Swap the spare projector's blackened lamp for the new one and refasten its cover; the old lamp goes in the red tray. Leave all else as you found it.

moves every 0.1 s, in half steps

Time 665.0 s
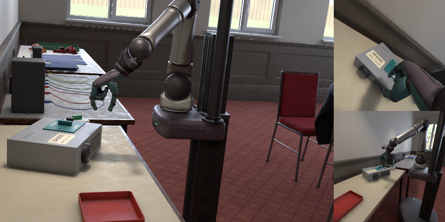C513 R450585610500600500400500490022t515521624i515572625m506544574r490541566l479539559e519490681

R370510602500506500500
R375510599500506500500
R382510594
R402506578500504502500
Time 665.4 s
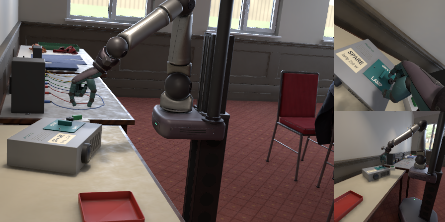C513 R429588627501600500400501493023t515521624i515573625m506544574r490540566l479539560e515491681

R425504560
R454502539
R477500520
hold
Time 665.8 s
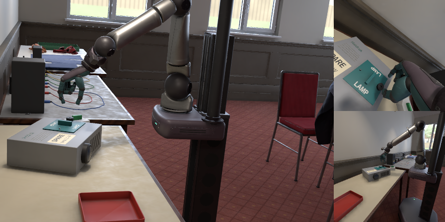C513 R420588634500600500400500494023t515521624i515573625m506544574r490540566l479539560e512491679

R501498504500502500500
hold
hold
R501514506
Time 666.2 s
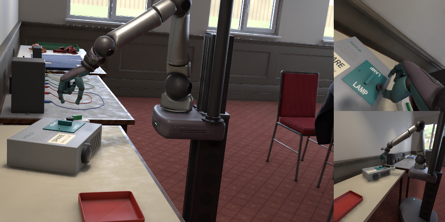C513 R419588635500600500400500495023t515521624i515573625m506544574r490540566l479539560e511491679

R502530510
R502546512
R502550510498500500500
R501550506
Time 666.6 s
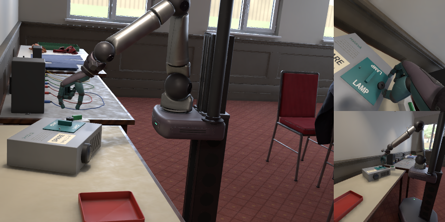C513 R419594636500600500400500495023t515521624i515573625m506544574r490540566l479539560e510492676

R501552504
R501548504
R503544504
R503528504
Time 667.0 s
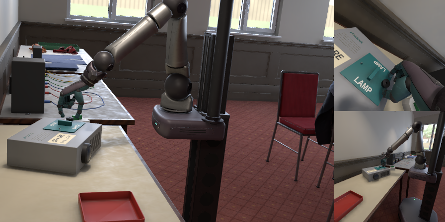C513 R419603636500600500400500495023t515521624i515573625m506544574r490540566l479539560e508494670

R502514502
hold
hold
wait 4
R503496504
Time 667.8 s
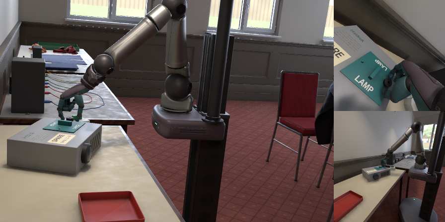C513 R419605636500600500400500495023t515521624i515573625m506544574r490540566l479539560e507495669

hold
hold
hold
R484500501
R470500501500500502500
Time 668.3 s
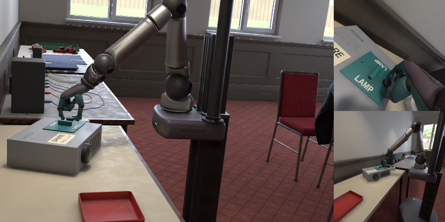C513 R419605636500600500400500495023t515521624i515573625m506544574r490540566l479539560e507495669

R465500508
R473498517
R475498521
R473498519500500500500t499509499
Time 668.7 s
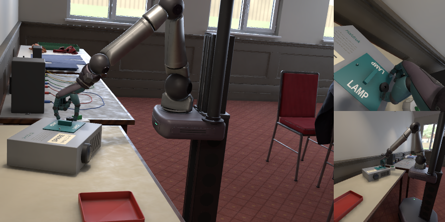C513 R415605638500600500400500495032t516512625i515573625m506544574r490540566l479539560e504495668

R469498509t499512499
R469498497t500515499
R475498484t503515499
R483498474t506512499
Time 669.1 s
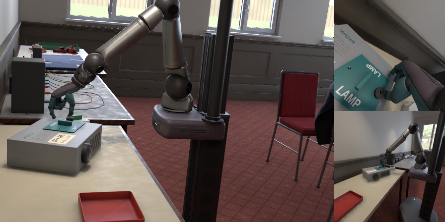C513 R410605639500600500400500495022t510521624i515573625m506544574r490540566l479539560e500496668

R495498470t507508499
R507498470t507502500
R519498478t503497501
R526498487t500493501
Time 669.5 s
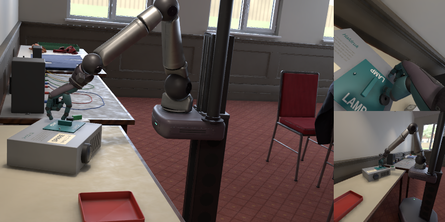C513 R410605633500600500400500495015t517529623i515573625m506544574r490540566l479539560e500497666

R528498499t499492501
R530500509t498491501
R526500522t496489502
R519502529t494487502
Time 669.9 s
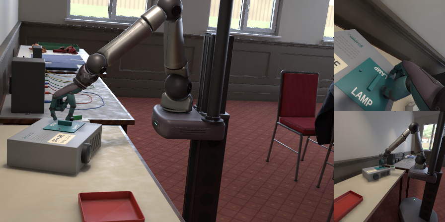C513 R414604633500600500400500495017t521526624i515573625m506544574r490540566l479539560e503496666

R508502535t492488501
R496502537t489490500
R484500533t488497499
R476498523t490503499
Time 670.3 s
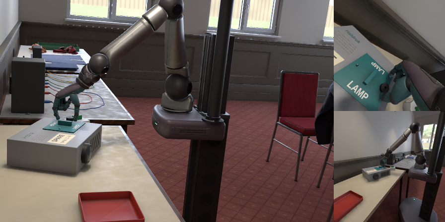C513 R414605638500600500400500495034t515510625i515573625m506544574r490540566l479539560e504495668

R471498509t494507499
R473498497t498508500
R479498485t502508500
R486498478t505508500
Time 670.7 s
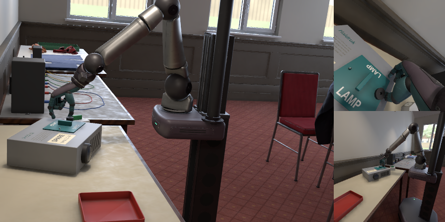C513 R410605638500600500400500495027t507517624i515573625m506544574r490540566l479539560e500496668

R497498474t507506500
R505498473t509505500
R518498475t510501501
R527500483t510497501
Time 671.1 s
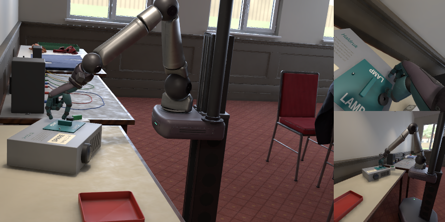C513 R409604634500600500400500495015t511528623i515573625m506544574r490540566l479539560e500497666

R533500494t508493502
R534502508t505490502
R528502521t502489502
R519502529t498489501
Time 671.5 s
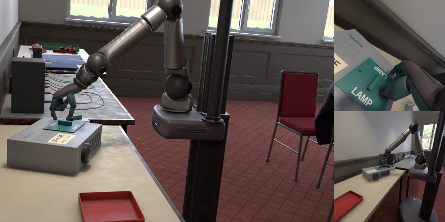C513 R414604633500600500400500495019t523525624i515573625m506544574r490540566l479539560e503496666

R508500533t495490501
R496500535t492493500
R485500531t490497500
R476500525t489503500
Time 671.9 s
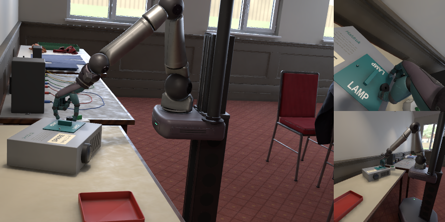C513 R414604637500600500400500495034t521509625i515573625m506544574r490540566l479539560e504495668

R471498511t490508499
R469498499t493513499
R477498486t498515499
R484498478t503514499
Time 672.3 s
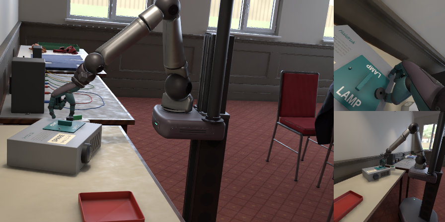C513 R410605638500600500400500495028t507515624i515573625m506544574r490540566l479539560e500496668

R495498472t506511500
R505498473t509507500
R518498476t509502501
R528500485t508498501
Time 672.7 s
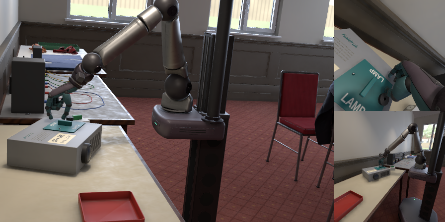C513 R409604634500600500400500495014t512530623i515573625m506544574r490540566l479539560e500497666

R532500496t507494502
R532500507t505491502
R528502519t502489502
R521502529t497487501
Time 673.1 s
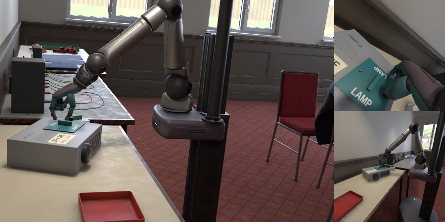C513 R414604633500600500400500495015t523528624i515573625m506544574r490540566l479539560e503496666

R510502535t494487501
R498500537t491489501
R485500533
R476500527t488501500
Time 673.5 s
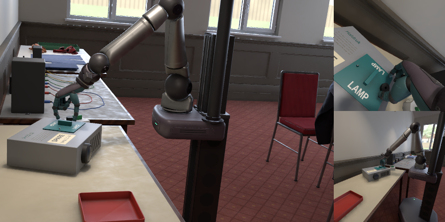C513 R414604637500600500400500495034t520510625i515573625m506544574r490540566l479539560e504495668

R470498511t490507499
R469498499t493511499
R477498486t498513499
R484498478t503513499
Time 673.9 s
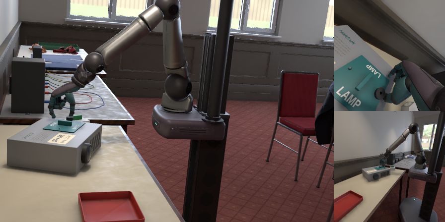C513 R410604638500600500400500495029t507514624i515573625m506544574r490540566l479539560e500496668

R495498472t506511499
R505498471t508508500
R518498475t509503501
R527500483t509498501
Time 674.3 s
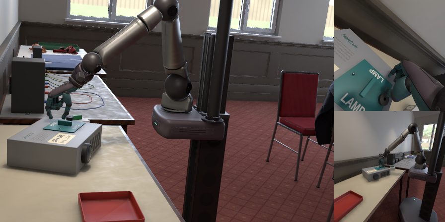C513 R409604634500600500400500495014t511529623i515573625m506544574r490540566l479539560e500497666

R532500496t508494501
R534502508t505491502
R528500521t502489502
R525502528t498487502
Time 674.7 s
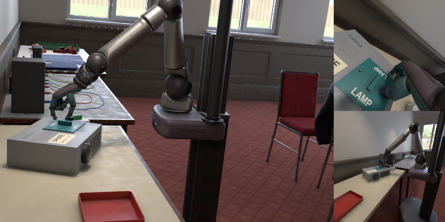C513 R413604633500600500400500495014t522529623i515573625m506544574r490540566l479539560e504496666

R529502527t495488501
R534502520t492490501
R529502513t490495500
Rt495501500
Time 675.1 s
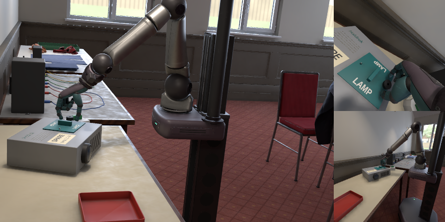C513 R418604636500600500400500495028t516515625i515573625m506544574r490540566l479539560e507495668

Rt498504500
Rt500505500
R503498504
hold
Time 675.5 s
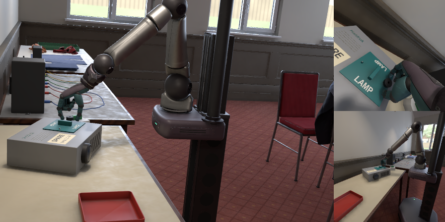C513 R419604636500600500400500495024t515520625i515573625m506544574r490540566l479539560e507495668

R503496504500510500500
R503496504500526500500
R502494502500550500500
R502496502500576500500
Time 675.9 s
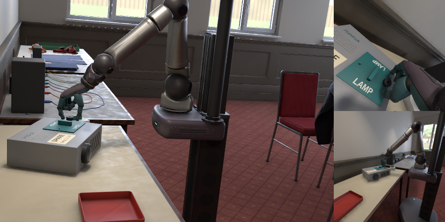C513 R419604637500600500400500508023t515520625i515573625m506544574r490540566l479539560e509496665

R502496502500596500500
R500498502500606500500
R500498502500608500500
R502498502500608500500
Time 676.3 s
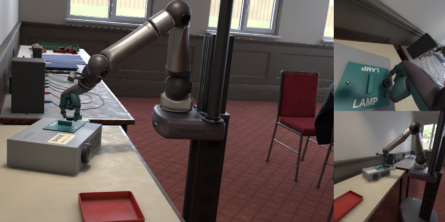C513 R419604637500600500420500561023t515520625i515573625m506544574r490540566l479539560e511502651

R502500502500608500500
R502500502502608500500
R503502504502598500500
R502502502500582498500
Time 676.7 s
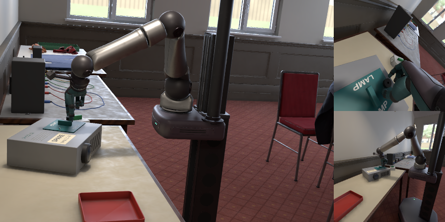C513 R419604636499600500470500595023t515520625i515573625m506544574r490540566l479539560e505513639

R503502504500558498500t500505500i500496500
hold
Rt500505500i500495500
Rt500505500i500495500
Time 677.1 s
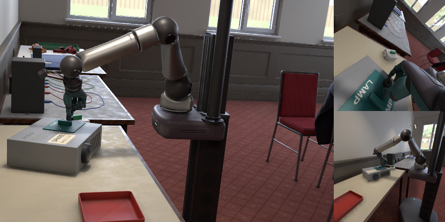C513 R419604636500600500495500600018t515524625i515570625m506544574r490540566l479539560e500517636

Rt500505500
Rt500502500i500495500
Rt500500499i500495500
Ri500495500
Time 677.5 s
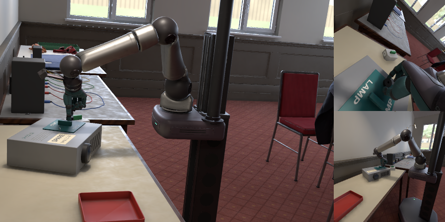C513 R419604637500600500495500600013t515526625i515565626m506544574r490540566l479539560e500517636

Rt501508498i501495498r500500499
Rt502516497i502490497m500500497r500500497l500500498
Rt502521495i503485495
Rt501519495i502485495m500500497r500500497l501500497
